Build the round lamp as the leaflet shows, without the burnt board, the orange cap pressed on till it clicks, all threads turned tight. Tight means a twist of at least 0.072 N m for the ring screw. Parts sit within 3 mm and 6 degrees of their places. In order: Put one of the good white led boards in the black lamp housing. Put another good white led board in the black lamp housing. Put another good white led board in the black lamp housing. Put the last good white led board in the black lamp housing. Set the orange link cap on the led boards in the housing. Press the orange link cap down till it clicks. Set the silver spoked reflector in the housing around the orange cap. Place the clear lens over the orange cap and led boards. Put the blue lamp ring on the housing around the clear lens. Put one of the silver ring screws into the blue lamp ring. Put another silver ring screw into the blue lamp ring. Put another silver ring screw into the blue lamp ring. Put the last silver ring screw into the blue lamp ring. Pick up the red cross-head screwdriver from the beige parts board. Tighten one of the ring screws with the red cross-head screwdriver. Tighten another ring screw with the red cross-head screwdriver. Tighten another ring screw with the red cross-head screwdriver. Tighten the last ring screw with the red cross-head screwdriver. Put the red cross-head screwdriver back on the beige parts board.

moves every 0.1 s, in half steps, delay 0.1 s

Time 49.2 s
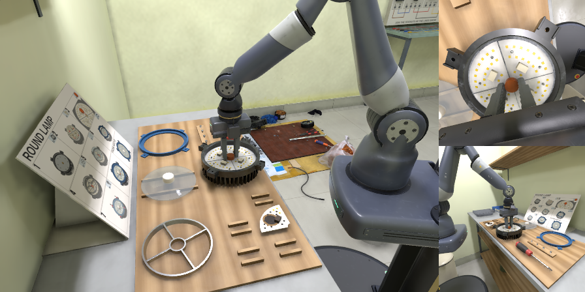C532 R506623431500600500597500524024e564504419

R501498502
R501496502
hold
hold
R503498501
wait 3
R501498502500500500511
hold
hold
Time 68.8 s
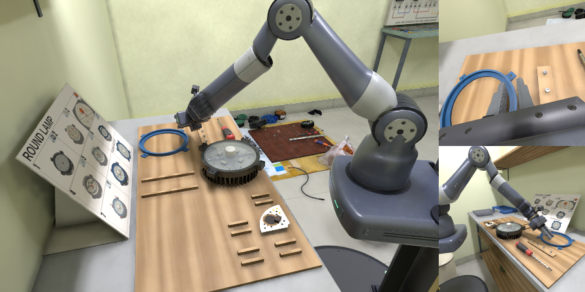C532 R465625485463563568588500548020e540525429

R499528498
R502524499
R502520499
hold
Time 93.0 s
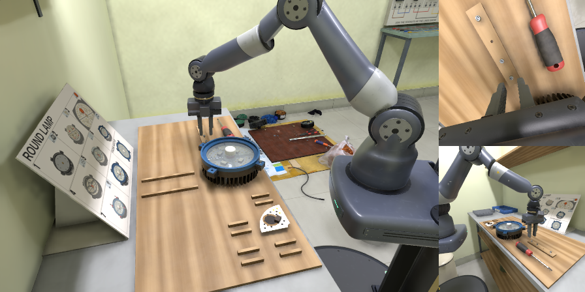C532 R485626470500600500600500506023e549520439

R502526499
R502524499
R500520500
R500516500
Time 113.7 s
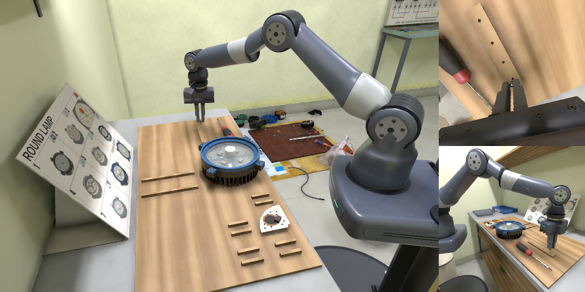C532 R480623497499600500400499498008e547530452

R568468424499528498500
R574482415499532498500
R574484415499532498500
R576484414500532500500
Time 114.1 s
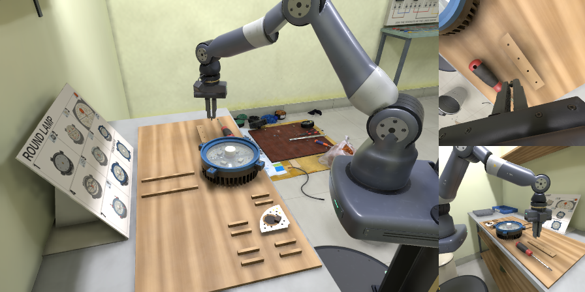C532 R494616481500600500402500519008e558513440

R576486414500530500500
R575486417499530498500
R569486423499528498500
R560490431499526498500
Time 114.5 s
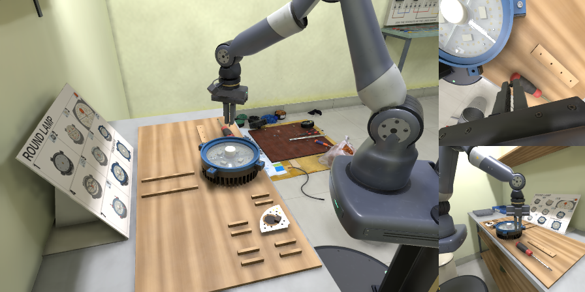C532 R510613464500600500409500541008e571502429

R548498445497520499500
R531508466498514501500
R517512482
R507510493500502500500
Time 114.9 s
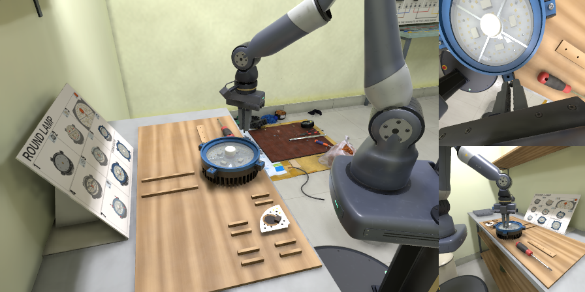C532 R519613453499600500415499552008e577499425

R502502499
hold
hold
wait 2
R499500503
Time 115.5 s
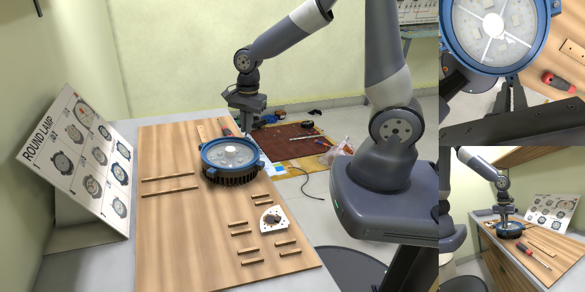C532 R519614453500600500415500553008e577499425

hold
hold
hold
R500508500
R500516500
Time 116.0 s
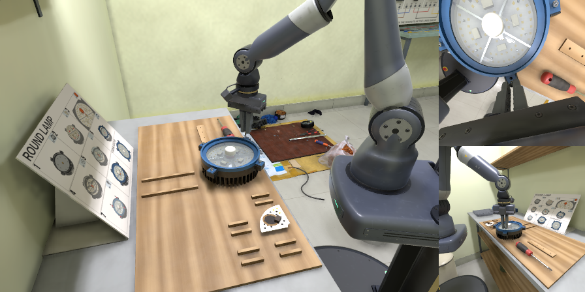C532 R519614453499600500415500553008e576499425

R500516500
R502512499
R502510499
R502510499
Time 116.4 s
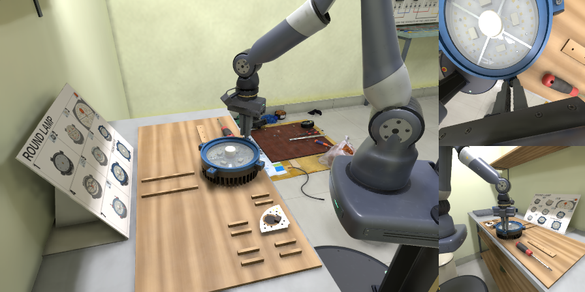C532 R519617453500600500415500553008e574500426

R501510502
R501510502
R501508502
R502504499
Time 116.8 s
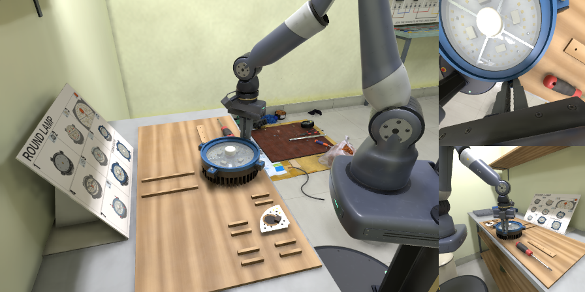C532 R519620453500600500415500553008e573500427

R500504500
hold
hold
R500500500
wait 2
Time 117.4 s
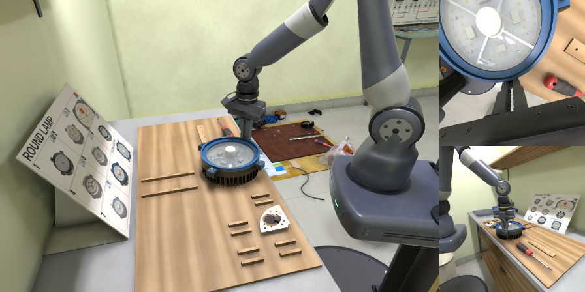C532 R519620453500600500415500553008e573501427

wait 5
R500500500500500500510
R500500500500500500508
hold
hold
R503494501
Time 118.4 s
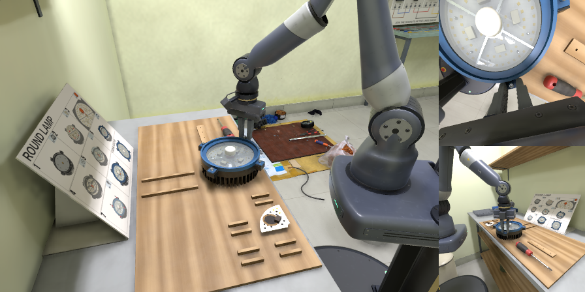C532 R519620453500600500415500553018e573501427

R503482501
R500468500500492500500
R496460505498466501500
R495460510496440500534
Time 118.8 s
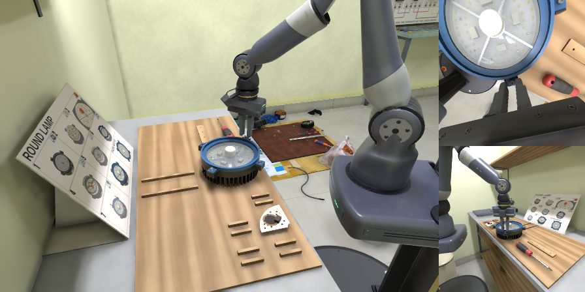C532 R518615453500600500412500548016e576499425

R494470513494428502500
R494484513494422502500
R492494514493420500500
R492500514493420500500
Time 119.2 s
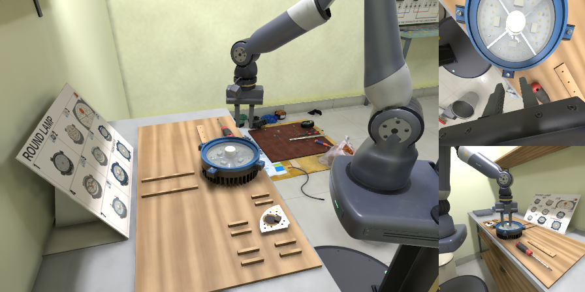C532 R517610456500600495400500496039e576499427

R495502515494420499500
R496504517494420499500
R495506515495420496500
R495508515495418496500
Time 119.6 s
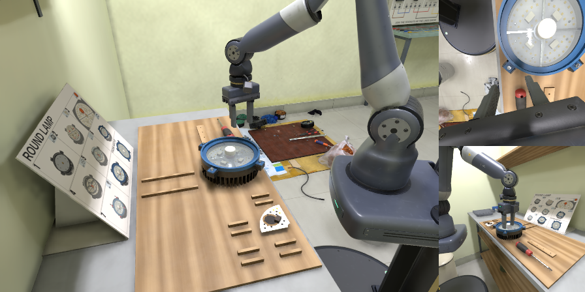C532 R515610459505600492420500440050e571502430

R495506515497420495500
R496508519497420495500
R495508518498420494500
R495508518498420494500
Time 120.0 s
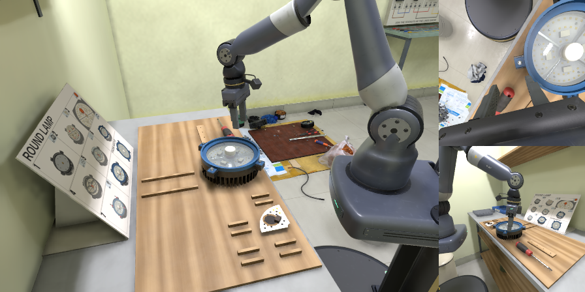C532 R514612463514599495468500405050e566505432

R495506518500420496500
R496508519501420494500
R494508520503420493500
R494508520503422493500
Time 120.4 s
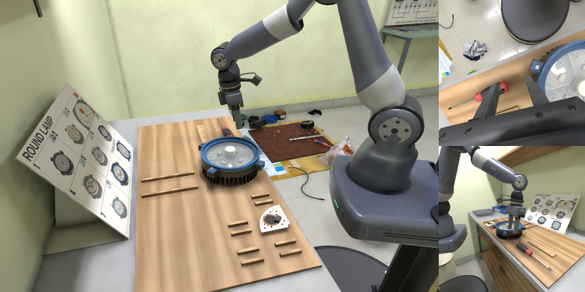C532 R513614467518598505528500404050e563507432

R491508520504420495500
R491508520504420495500
R491508520505420497500
R491510520505420497500
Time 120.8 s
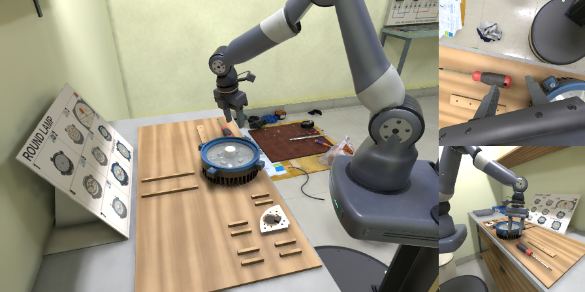C532 R510616471515597518577500436050e563507431

R489510519506420498500
R489510519506420498500
R490510518506422498500
R489514516506428501500
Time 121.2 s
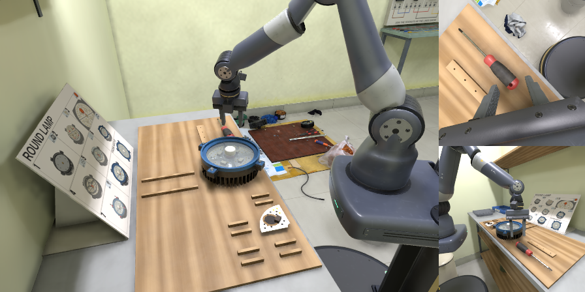C532 R508619475503596528600500491050e564506431

R492516510504448502500
R496514505503470501500
hold
R501502502500496500500
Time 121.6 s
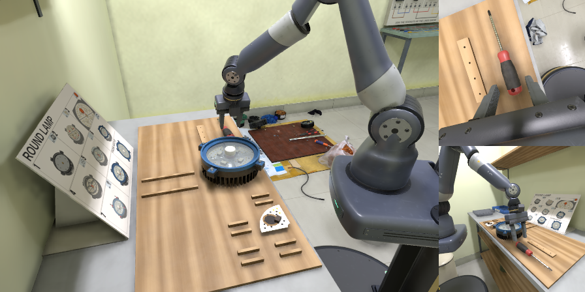C532 R506622477493595530597500524050e564506432

hold
hold
R500514500500498500500
R497532499500496500500
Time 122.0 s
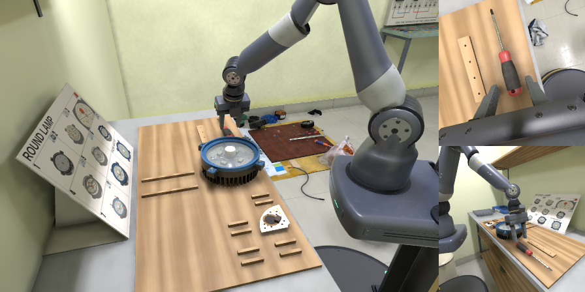C532 R506622478492595530597500525050e564507433

R500542500
R500540500
R502532499
R502524499
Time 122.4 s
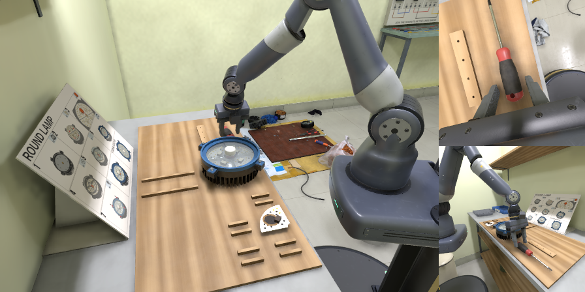C532 R506631478492595529596500527050e559510435

hold
R501502502
hold
R500498500500500500460
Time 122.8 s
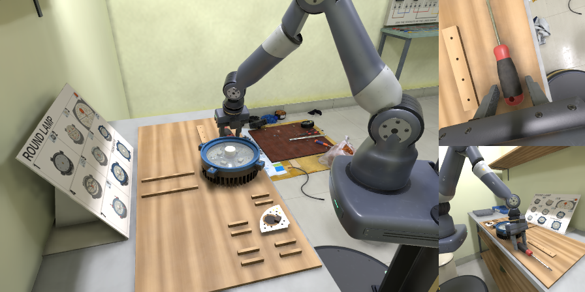C532 R506633478492595529596500527050e558511436

R502498499500500500460
R502500499501500502460
R502500499501500502464
hold
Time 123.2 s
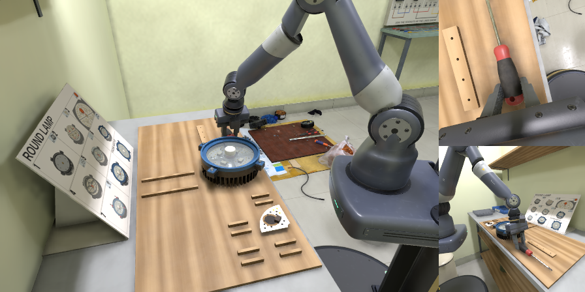C532 R506633477491595530596500527033e558511435

hold
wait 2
R500482500500500500505
R500460500
R503428501
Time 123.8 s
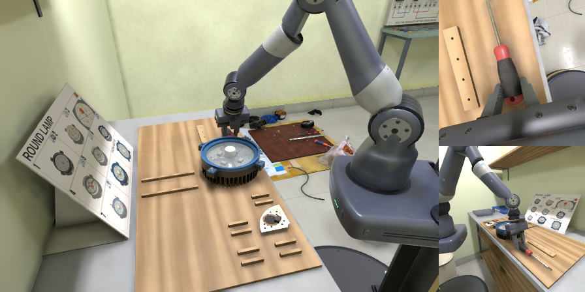C532 R506631477492595530596500527033e560509434

R500406500497500499500
R492394498485506495500
R482400495470516493500
R466422488450524492500
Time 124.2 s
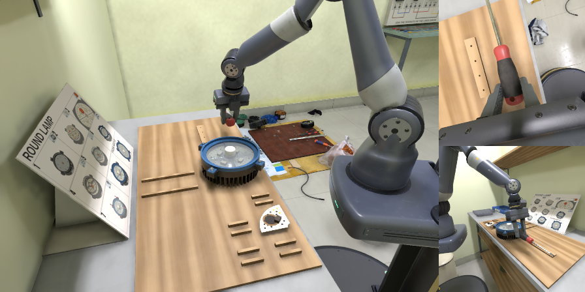C532 R504611477494597523597500524033e568504431

R454450484435530491500
R447468484427532494500
R445470485423534499500
R443468484424534503500
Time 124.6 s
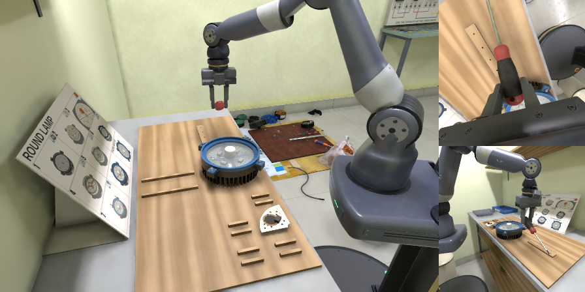C532 R495600474500597476600500501033e559515445

R441468485424534508500
R440466488426534514500
R439464494426536518500
R437462495427536523500
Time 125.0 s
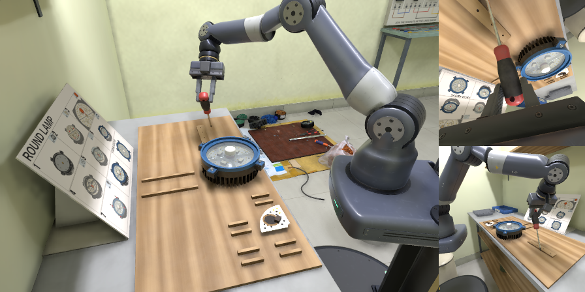C532 R482593471482570431597501476033e553530459

R438466497429536526500
R442482499436534526500
R454500503450528525500
R473516503469516515500
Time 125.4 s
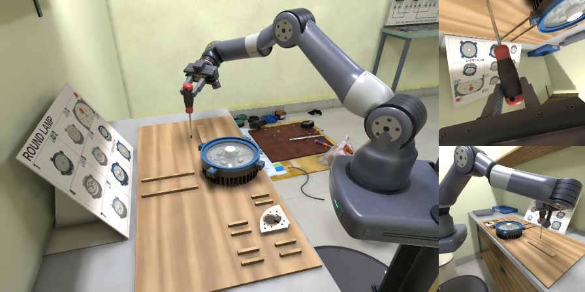C532 R469588470454525415588501453033e551540466

R491522501489506505500
R499516498
hold
hold
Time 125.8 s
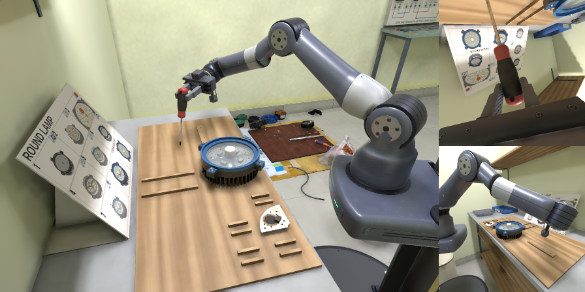C532 R466591471449515415586500448033e550543467

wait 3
R503498498
hold
R503496498
hold
hold
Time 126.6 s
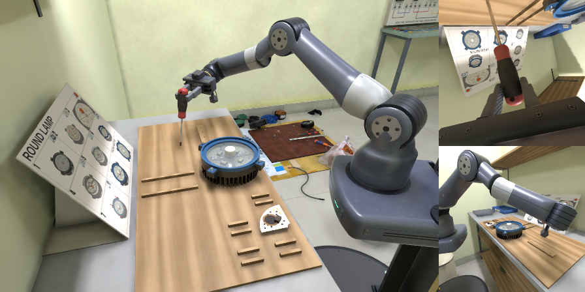C532 R467591470449515415586500448033e550543467

R502500499
R502504499
R502508499
R503508498
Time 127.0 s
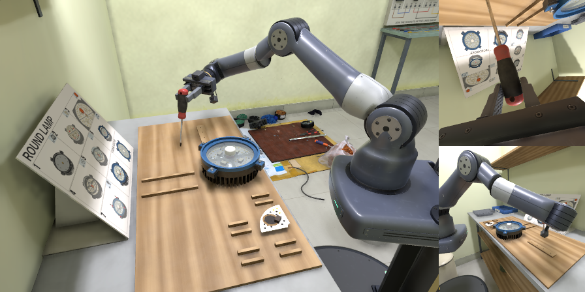C532 R467592470449515415586500448033e550543467

R503508498
R502510499
R502510499502500499500
R502498499500500500500
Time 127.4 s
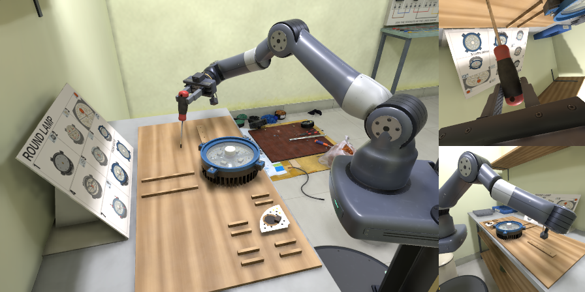C532 R467593470449515415586500449033e550544468

R502498499
hold
hold
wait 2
R503502501513500491500
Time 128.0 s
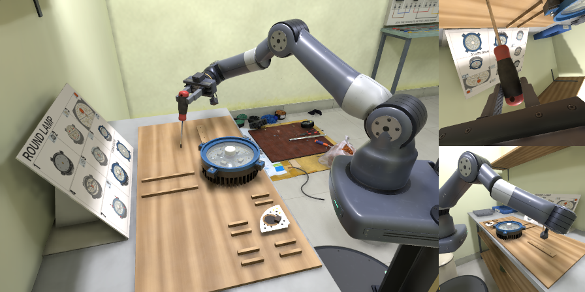C532 R467593470449515415586500449033e550544468

R503504501529500482500
R502506499540500477505
R501508497545502474500
R502508499548502472500
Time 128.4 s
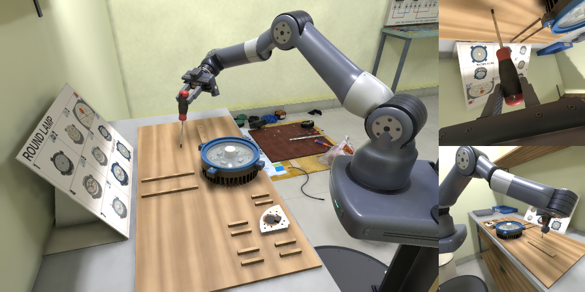C532 R467594471454544423586500448032e552535462

R503508501549500469500
R503508501549500469500
R504508500549500469500
R504510500547500470500
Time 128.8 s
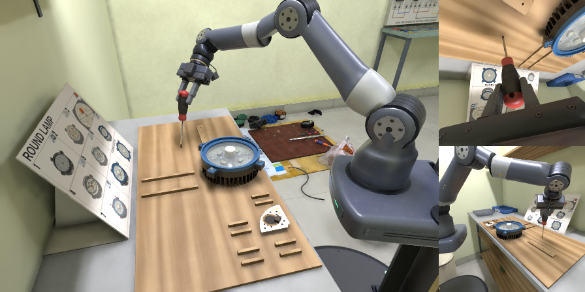C532 R467596471467577446585501448032e552526453

R503508501544500469505
R503508501539500472500
R504508500532500480500
R504508500524500485500
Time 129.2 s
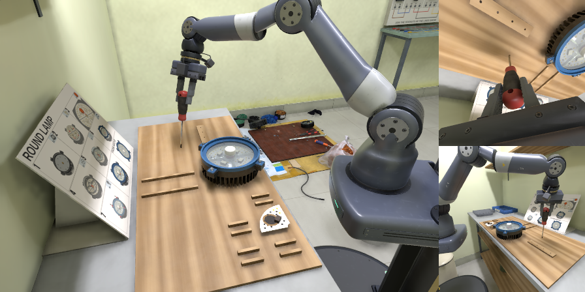C532 R468596472482594472585501448032e549523445

R502508499516500488500
R502506499509500492500
hold
hold
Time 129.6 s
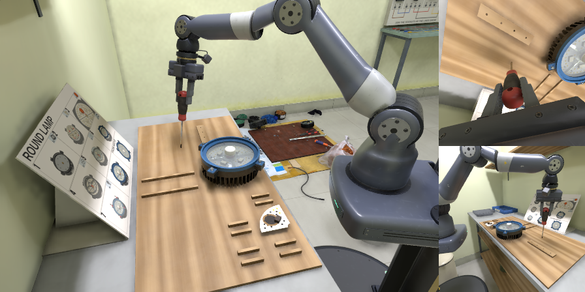C532 R468596472487597480585501448032e548523443

hold
R503492498499496498490
R506474494499490498500
R513452480503470498500
R523442466506448498500
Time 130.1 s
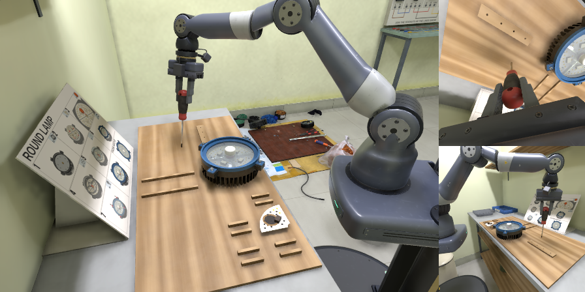C532 R468593471489597479588500453031e549522442

R530444457509434499500
R533452455511426498500
R535458454512424500500
R533462455510424501500
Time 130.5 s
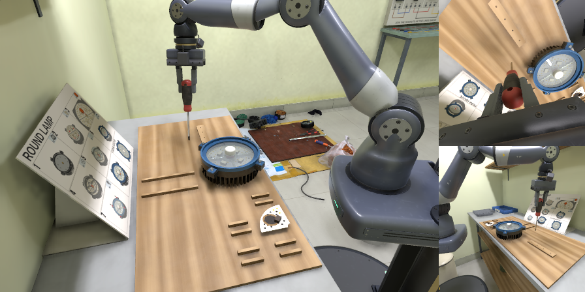C532 R474582462500599484600500502031e552516435

R531464456509424504500
R529470456509424504500
R529472456509424506500
R527476457507426507500
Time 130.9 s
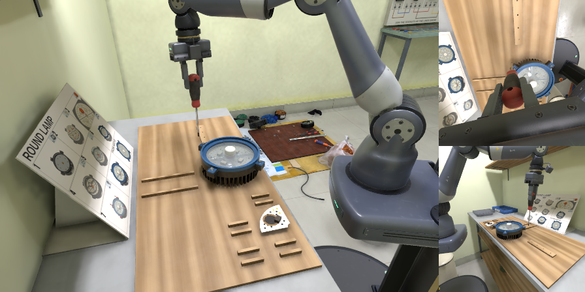C532 R480576454505600492587500550031e557510429

R525488461507432507500
R521500465505442508500
R513512480503464505500
R507518493501486502500
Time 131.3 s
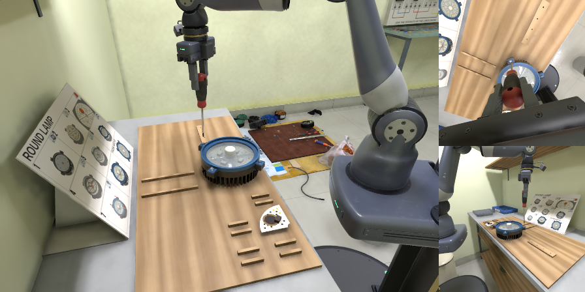C532 R485573445501600499549500587031e566503421

R502514499
hold
hold
hold
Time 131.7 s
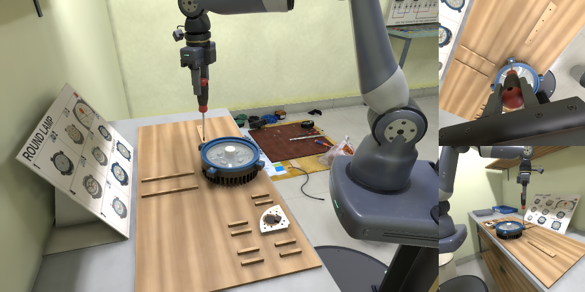C532 R485576444501600500546500589031e566503421

hold
R503498501
hold
R501498502
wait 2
R503498501
R503500501
R501504502
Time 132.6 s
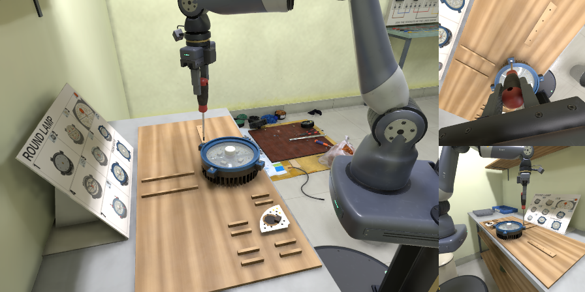C532 R485576444501600500546500589031e566503421

R498510501
R500514500
R502514499501506502500
R502508499501548502500
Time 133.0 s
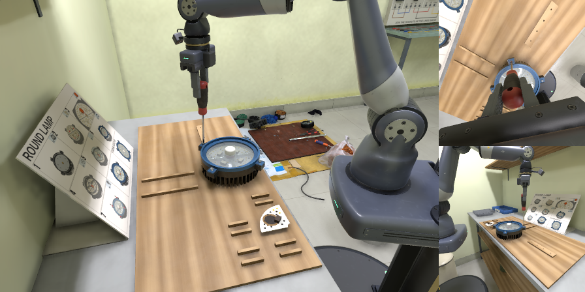C532 R485579445500600500548500588031e565503422

R502504499499592498500
R499504498499614498500
R499504498499618498500
R499504498500620500500
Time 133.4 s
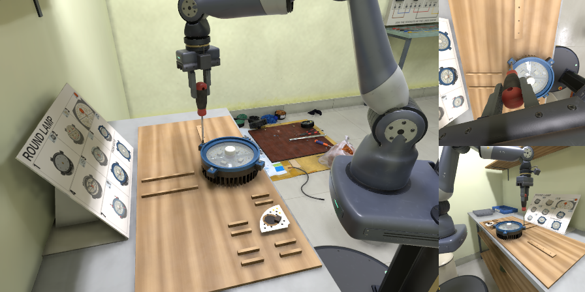C532 R484579444500600500595500530031e565503422

R497504499500618500500
R498504501499618498500
R498504501500620500500
R499504503500620500500
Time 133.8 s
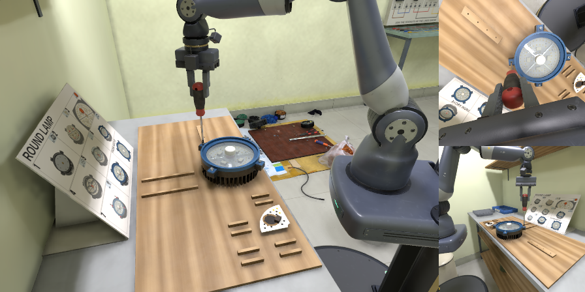C532 R484579444500600500584500445031e564504422

R499504503500610500500
R499504503500570500500
R500504500500526500500
hold
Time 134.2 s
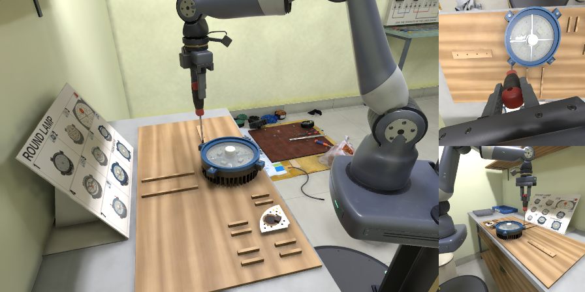C532 R483579444500600500545500411031e564504422

hold
R501504502500546500500
R501502502500590500500
R502502503500608500500
